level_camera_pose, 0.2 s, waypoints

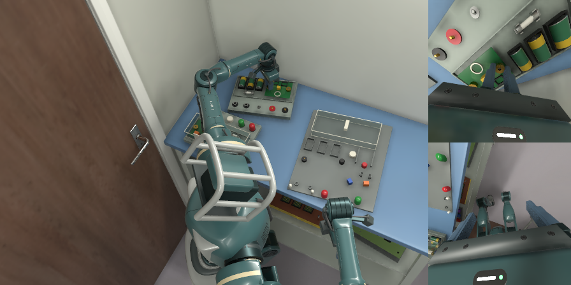R 165 1374 503, 0 100 0, 15 0 -99, 110. L 8 1569 1278, 0 100 -1, -40 0 92, 18. Base. Camera 2477, -13 84 53, 99 15 0
R541844376500600500515500401110 L502892569500600499460500592018 B500500500

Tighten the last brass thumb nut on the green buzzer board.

L502892569500600500474500597014
